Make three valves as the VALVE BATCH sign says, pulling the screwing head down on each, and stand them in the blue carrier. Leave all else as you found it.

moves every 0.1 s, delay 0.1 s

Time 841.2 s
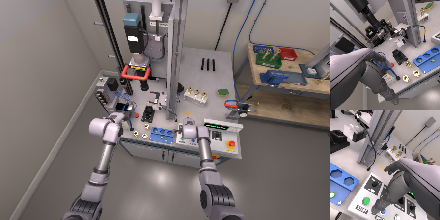C558 R530715348501600500520500598096t515488623i526605624m505606625r484606622l460602603e540637248 L434685341500600500481500402096t515512623i526395624m505394625r484394622l460398603e425651238 E511559

hold
R503502494498501499500 L495501494498502500500t500497501i500503501m500504500r500504500l501503501
R508506485495503496500 L488501485495506501500t500493501i499507501m500507500r501507500l501505503
R513513472491504495500 L478502474492511502500t500490501i499510501m500510500r501510500l502507503
R517517462487506497500 L470503464489515503500t500489500i499510500m500511500r501510500l501506503
R520520454486506498500 L464504457486518504500t500490500i499510500m500511500r501511500l501505502
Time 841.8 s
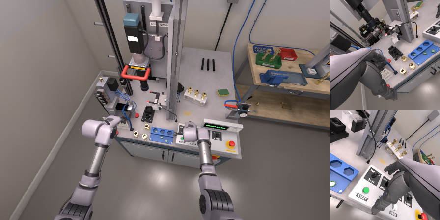C558 R535718339505599490524508597096t515488623i526605624m505606625r484606622l460602603e539640244 L427686333497600492470491405085t515503624i525404626m505402625r485402622l462404606e417650235 E511559

R521521451488504497500 L462504455485520504500t500490500i499510500m500511500r501511500l501506502
R521522448491503496500 L461504454484520503500i499511500m500511500r501511500l502508502
R521521447493502495500 L460503453484520502500t500494500i500503500m500505500r500505500l502509502
R520521447497502493500 L460503453484520502500t500495500i500503500m500504500r500504500l502507501
R520521446501503491500 L460503453484520501500t500496500i500502500
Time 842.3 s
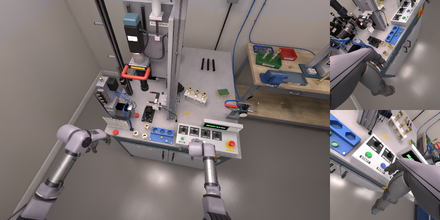C558 R546729311510596473532523592096t515488623i526605624m505606625r484606622l460602603e541649226 L406688307483593469440465428060t515491624i524416626m505417625r486417622l464415609e386638227 E511559

R519521445503504489500 L460502453484519500500t500491500i500506500m500503500
R519520444506504487500 L459501453483519499500t499500500i500501500m500501500
R519520445508505486500 L459501453484518498500t500501500
R520520445509505486500 L459502453484516497500t500503500
R518520445510503486500 L458501454485515496500
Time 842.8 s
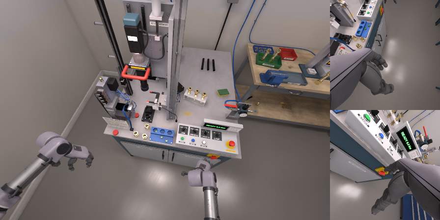C558 R557740281529594481543505590096t515488623i526605624m505606625r484606622l460602603e537654198 L384688281469582452420450466054t515487624i524419626m505419625r486418622l465418610e363615223 E511559

R518520445510501487500 L459501454486514495500
R518521445509500489500 L460500455487513495500
R519522446508499491500 L463500459489511494500
R520522446507498493500 L468500465491508495500
R519522445505497495500 L473500471492506496500
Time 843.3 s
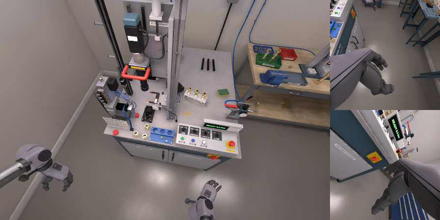C558 R568751252547588496543482589096t515488623i526605624m505606625r484606622l460602603e533651177 L362688258463573442411454498054t515488624i524419626m505419625r486418622l465418610e354594225 E511559

R518519451504497498500 L484500481495504497500
R516518457503497499500 L493500492
R513514466501497500500
R510511474
R507507483500499500500
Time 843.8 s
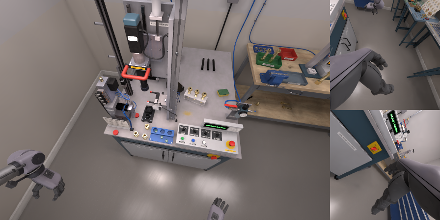C558 R577760229549587503537476590096t515488623i526605624m505606625r484606622l460602603e536649170 L356688251463570439410457504054t515488624i524419626m505419625r486418622l465418610e352590226 E511559

R502503493
hold
R500500500
hold
Lt500501500i500499500m500499500
Lt500506501i501492501m500495501r501507498l500502500
Lt500515501i501487501m500487501r502524487l504520497
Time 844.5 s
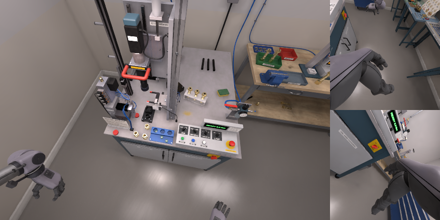C558 R578761226549587504536476590096t515488623i526605624m505606625r484606622l460602603e537649169 L356688251463570439410457504054t515488624i524418626m505419625r486418622l465418610e352590226 E511559

Lt500521499i502480499m500480500r503540464l508540481
Lt500518498i501486499m500480499r502532451l508541458
Li501490498r501516460l504523457
Ll501505473
Lr500500493l499498489
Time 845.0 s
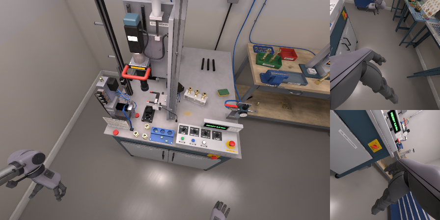C558 R578761226549587503536476590096t515488623i526605624m505606625r484606622l460602603e537649169 L356688251463570439410457504096t515512623i526397625m505395626r489460573l474464571e352590226 E511559

Ll500499495
B501498500
B505494500
B510487501
B515481501
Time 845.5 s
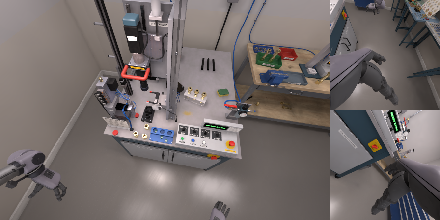C558 R577761225549587503536476590096t515488623i526605624m505606625r484606622l460602603e537649169 L356688251463570439410456504096t515512623i526395624m505394625r489460566l473463560e352590226 E511559

B520475501
B525469501
B530463502
B533459502
B536455503
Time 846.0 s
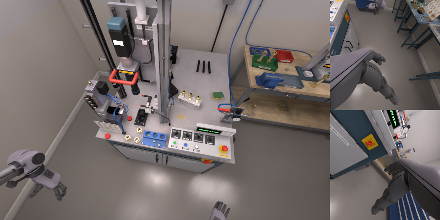C558 R578761226549587504536476590096t515488623i526605624m505606625r484606622l460602603e537649169 L356688251463570439410457504096t515512623i526395624m505394625r489460566l473463559e352590226 E511559

B538452503
B541449503
B542447502
B544444502
B545444503
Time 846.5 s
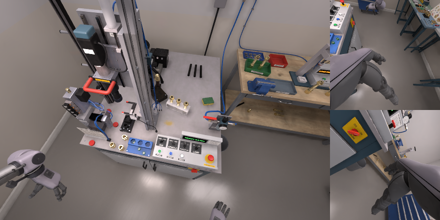C558 R577761226549587503536476590096t515488623i526605624m505606625r484606622l460602603e537649169 L356688251463570439410456504096t515512623i526395624m505394625r489460566l473463559e352590226 E511559

B545444503
B544445503
B543447503
B542449503
B539451502
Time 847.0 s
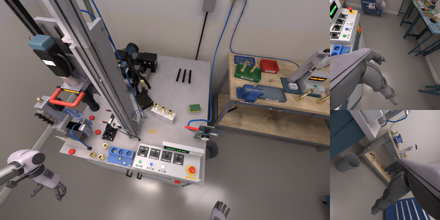C558 R578761226549587503536476590096t515488623i526605624m505606625r484606622l460602603e537649169 L356688251463570439410456504096t515512623i526395624m505394625r489460566l473463559e352590226 E511559

B535455502
B532460502
B529464502
B524470501
B519476501
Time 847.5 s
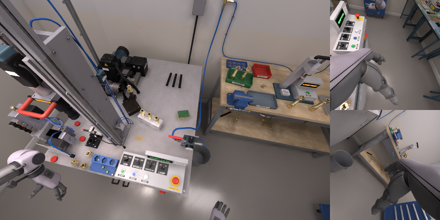C558 R578761226549587504536476590096t515488623i526605624m505606625r484606622l460602603e537649169 L357689251463571439410457504096t515512623i526395624m505394625r489460566l473463559e352590225 E511559

B515482501
B510488501
B504494501
hold
hold
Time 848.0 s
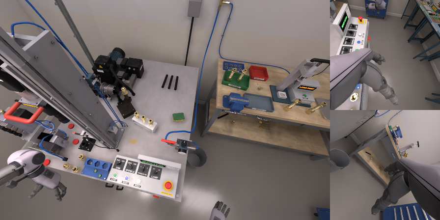C558 R578761226549587504536476590096t515488623i526605624m505606625r484606622l460602603e537649169 L357688251463570439410457504096t515512623i526395624m505394625r489460566l473463559e352590226 E511559

hold
hold
hold
R500502500 L500502500
R500505500e500505500 L500505500e500505500
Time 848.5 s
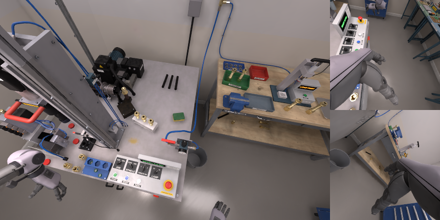C558 R578761226549587503536476590096t515488623i526605624m505606625r484606622l460602603e537649169 L356688251463570439410456504096t515512623i526395624m505394625r489460566l473463559e352590226 E511559

R500510500e500511498 L500510500e499508502
R500515500e500516498 L500515500e499513502
R500519500e500519500 L500520500e500521499
R500524500e500522504 L500524500e502529496
R500527500e500524509 L500527500e504535493
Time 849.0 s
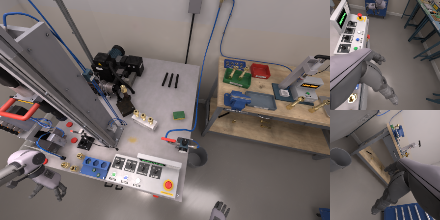C558 R578762226549587503536476590096t515488623i526605624m505606625r484606622l460602603e537648170 L356689251463570439410457504096t515512623i526395624m505394625r489460566l473463559e353590225 E511559

R500525500e500523505 L500525500e502530496
R500522499e500521501 L500522501e501523499
R499522500e500521500 L500521500e500522500
R500521501e500521501 L501521500e500522500
R500520500e500520499 L500519500e499518501
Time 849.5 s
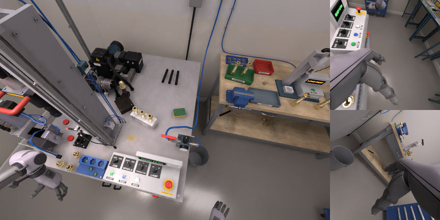C558 R578763226549587504536476590096t515488623i526605624m505606625r484606622l460602603e537649172 L357690251463570439410457504096t515512623i526395624m505394625r489460566l473463559e354594223 E511559

R500520500e500520500 L499520500e500520500
R500520500e500520499 L500520500e500520500
R500519500e500520498 L501520500e499517501
R500520499e500521499 L500520500e499519501
R500520500e500520499 L499520500e500519501
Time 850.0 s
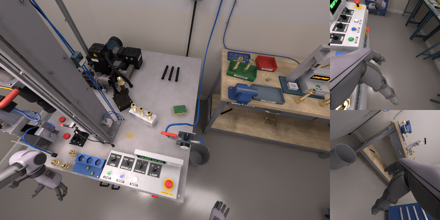C558 R578763226549587503536476590096t515488623i526605624m505606625r484606622l460602603e537649172 L357690251463570439410456504096t515512623i526395624m505394625r489460566l473463559e353593223 E511559

R500520500e500520500 L500520500e500520500
R500521500e500521501 L500521500e500522499
R500520500e500520499 L500520500e500519501
R500520500e500520500 L500520500e500520500
R500521500e500521500 L500521500e500521500
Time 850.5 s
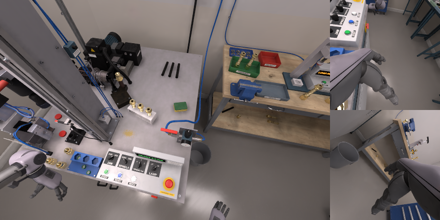C558 R578763226549587503536476590096t515488623i526605624m505606625r484606622l460602603e537649172 L356690251463570439410456504096t515512623i526395624m505394625r489460566l473463559e353593223 E511559

R500521500e500521500 L500521500e500520500
R500520500e500521498 L500520500e499518501
R500520500e500520499 L500520500e500519501
R500521500e500521500 L500521500e500521500
R500519500e500520497 L500519500e499517502
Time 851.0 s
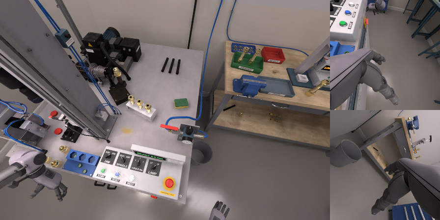C558 R578763226549587503536476590096t515488623i526605624m505606625r484606622l460602603e537649172 L356690251463570439410456504096t515512623i526395624m505394625r489460566l473463559e353593224 E511559

R500514500e500517491 L500514500e496505508
R500510500e500512493 L500509500e497502507
Re500505497 L500504500e499502503
hold
hold
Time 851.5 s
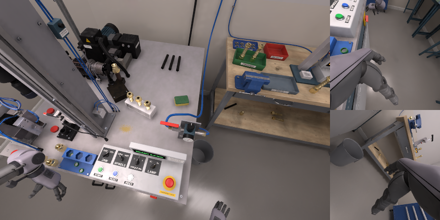C558 R578761226549587503536476590096t515488623i526605624m505606625r484606622l460602603e537649169 L356688251463570439410456504096t515512623i526395624m505394625r489460566l473463559e352589226 E511559

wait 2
E501500
E514505
E541514
E573524
E594531
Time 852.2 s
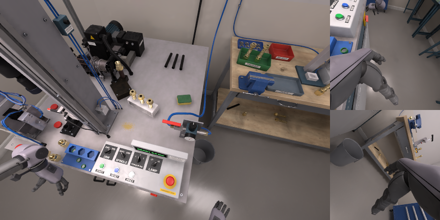C560 R577761222549587501541476588096t515488623i526605624m505606625r484606622l460602603e533649167 L357688259460570441410456509096t515512623i526395624m505394625r489460566l473463559e352590234 E514560

E595531
E574524
hold
hold
hold
